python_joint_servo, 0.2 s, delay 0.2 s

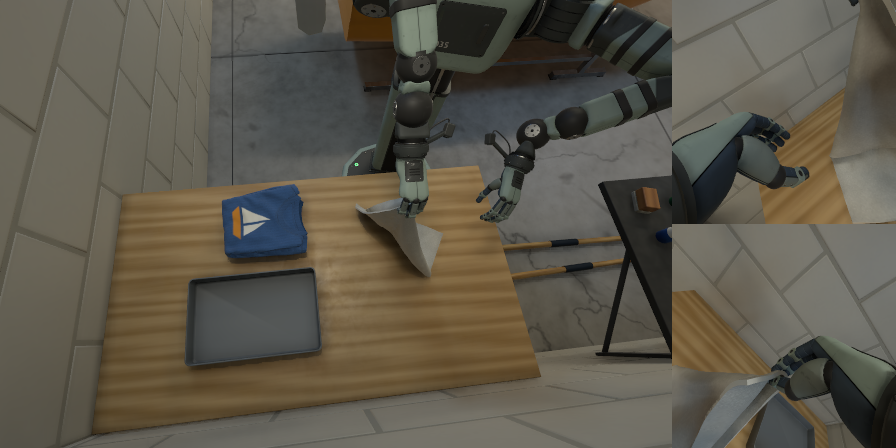R joints 151 -2 19 112 9 10 -1, 558 -68 357, 20 5 -98, 95 23 21, 0, tips 13 34 103, 18 47 105, 4 47 105, -10 41 103. L joints 107 56 48 136 13 55 -37, 469 140 235, 31 -36 -88, -95 -12 -28, 43, tips 13 -12 104, 18 -68 105, 3 -67 105, -11 -68 102. Torso joints 841. Base. Camera 855 -200 982, -35 -3 -94, -16 99 3
right.servo_j([2.631, -0.029, 0.340, 1.961, 0.151, 0.181, -0.024])
right.gripper.move(0.000)
right.move_thumb(0.013, 0.034, 0.103)
right.move_index(0.018, 0.047, 0.105)
right.move_middle(0.004, 0.047, 0.105)
right.move_ring(-0.010, 0.041, 0.103)
left.servo_j([1.861, 0.978, 0.843, 2.369, 0.226, 0.965, -0.638])
left.gripper.move(0.043)
left.move_thumb(0.013, -0.012, 0.104)
left.move_index(0.018, -0.068, 0.105)
left.move_middle(0.003, -0.067, 0.105)
left.move_ring(-0.011, -0.068, 0.102)
torso.move(0.841)
base.move(0.000, 0.000, 0.000)

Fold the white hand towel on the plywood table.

right.servo_j([2.743, -0.114, 0.409, 1.936, 0.350, 0.009, 0.263])
right.move_thumb(0.015, 0.046, 0.098)
right.move_index(0.017, 0.038, 0.102)
right.move_middle(0.004, 0.044, 0.103)
left.servo_j([1.892, 0.912, 0.931, 2.399, 0.491, 1.010, -0.219])
left.gripper.move(0.046)
left.move_thumb(0.013, -0.010, 0.104)
left.move_middle(0.003, -0.068, 0.105)
